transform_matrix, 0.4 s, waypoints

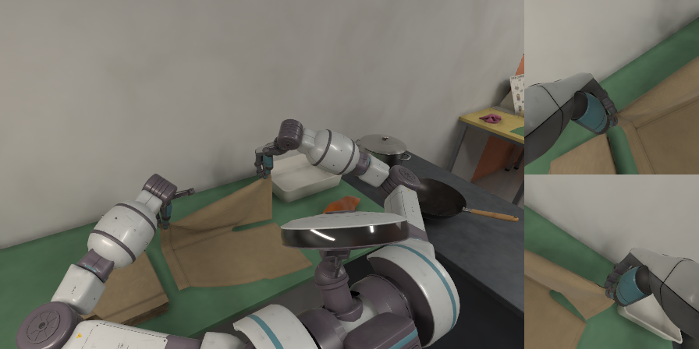R 793 -209 241, 1 -1 -100, 100 1 1, 0, tips 24 55 151, 34 71 155, 6 63 153. L 814 210 142, -1 0 -100, -100 0 1, 0, tips 22 -50 152, 29 -72 154, 6 -69 154. Base. Camera -189 421 962, 72 -45 -53, -52 -86 3
right matrix: -0.007 1.000 0.012 0.793 1.000 0.007 -0.008 -0.209 -0.008 0.012 -1.000 0.241; gripper: 0.000; thumb: 0.024 0.055 0.151; index: 0.034 0.071 0.155; middle: 0.006 0.063 0.153
left matrix: -0.001 -1.000 -0.006 0.814 -1.000 0.001 -0.003 0.210 0.003 0.006 -1.000 0.142; gripper: 0.000; thumb: 0.022 -0.050 0.152; index: 0.029 -0.072 0.154; middle: 0.006 -0.069 0.154
base: 0.000 0.000 0.000

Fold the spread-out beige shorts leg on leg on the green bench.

right matrix: -0.006 1.000 0.006 0.790 1.000 0.007 -0.008 -0.209 -0.008 0.006 -1.000 0.242; thumb: 0.025 0.080 0.139; index: 0.029 0.049 0.146; middle: 0.006 0.057 0.149
left matrix: -0.001 -1.000 -0.009 0.812 -1.000 0.001 -0.003 0.211 0.003 0.009 -1.000 0.143; thumb: 0.025 -0.077 0.139; index: 0.029 -0.051 0.146; middle: 0.006 -0.061 0.150
